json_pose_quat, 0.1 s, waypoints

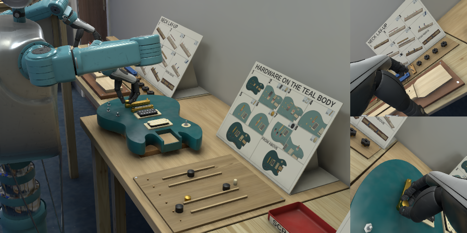R 419 -49 944, 0 0 -100, 96 -28 0, 9, tips 15 35 124, 24 59 125, 6 59 125. L 420 318 1048, 0 0 -100, -100 0 0, 96, tips 15 12 123, 21 -106 124, 4 -106 125. Base. Camera -294 -1509 1612, 49 77 -41, 85 -53 1
{"right": {"position": [0.419, -0.049, 0.944], "rotation": [0.002, -0.800, -0.600, -0.001], "gripper": 0.009, "thumb": [0.015, 0.035, 0.124], "index": [0.024, 0.059, 0.125], "middle": [0.006, 0.059, 0.125]}, "left": {"position": [0.420, 0.318, 1.048], "rotation": [0.001, -0.707, 0.707, -0.002], "gripper": 0.096, "thumb": [0.015, 0.012, 0.123], "index": [0.021, -0.106, 0.124], "middle": [0.004, -0.106, 0.125]}, "base": [0.000, 0.000, 0.000]}

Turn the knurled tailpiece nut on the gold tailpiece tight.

{"right": {"position": [0.420, -0.050, 0.944], "rotation": [0.001, -0.796, -0.606, 0.001], "gripper": 0.007, "thumb": [0.015, 0.034, 0.124], "index": [0.024, 0.060, 0.125], "middle": [0.006, 0.060, 0.125]}, "left": {"position": [0.420, 0.318, 1.049], "rotation": [0.000, -0.707, 0.707, 0.000]}}
